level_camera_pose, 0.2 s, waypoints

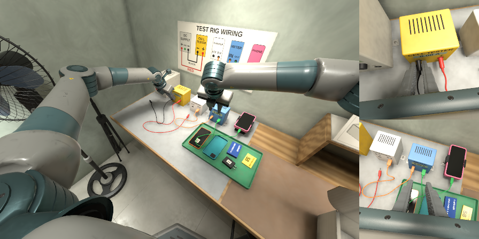R 174 407 496, 26 86 43, 86 0 -52, 32. L -51 535 781, 34 85 41, 77 0 -64, 15. Base. Head 23 44. Camera 1442, 0 69 72, 100 0 0
R543602374526586543586500448032 L487634445534585541577500436015 B500500500 E500500

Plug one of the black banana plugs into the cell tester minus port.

L487634445534585541577500436024
